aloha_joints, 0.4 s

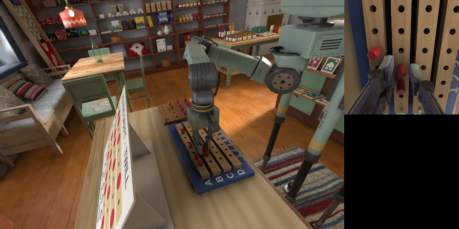R joints 26 108 -81 117 -70 89 -17, 566 243 71, -1 0 -100, -94 -33 1, 23. Torso joints 617. Base. Camera 604 660 472, 11 -83 -54, -99 -6 -11
[0.452, 1.879, -1.422, 2.042, -1.224, 1.560, -0.296, 0.19, 0.617, 0.000, 0.000, 0.000]

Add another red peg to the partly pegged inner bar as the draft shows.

[0.452, 1.889, -1.407, 2.033, -1.208, 1.572, -0.300, 0.19, 0.617, 0.000, 0.000, 0.000]
